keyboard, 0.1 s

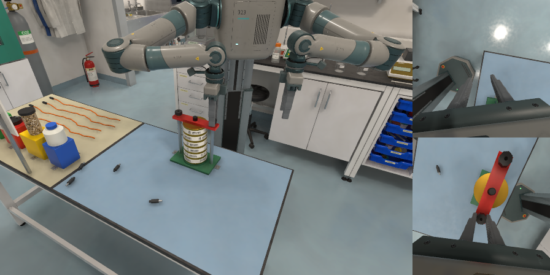R 35 479 802, 0 100 -1, 25 1 97, 27. L 317 443 823, 0 100 0, -15 0 -99, 56. Base. Camera 712, 1 57 82, 100 -2 0

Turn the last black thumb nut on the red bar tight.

R> e12 x27
